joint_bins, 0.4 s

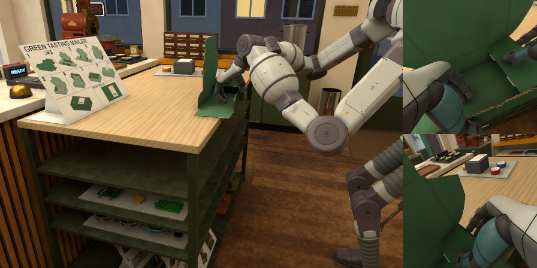R joints 66 36 -51 118 10 -90 129, 762 -100 926, 53 46 -71, 54 -83 -14, 50, tips 30 20 153, 30 92 155, 6 90 155. L joints 58 21 -29 112 31 -98 46, 697 58 890, -18 -25 -95, -98 -1 19, 50, tips 22 -19 153, 30 -89 155, 7 -90 152. Torso joints 446. Base. Camera 469 1294 1240, 26 -88 -39, -96 -29 1

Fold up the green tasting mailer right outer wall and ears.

120 125 149 130 150 127 144 113 128 124 128 128 132 128 128 132 128 128 128 128 129 128 128 128 108 128 128 128 128 128 128 128 128 128 128 128 128 128
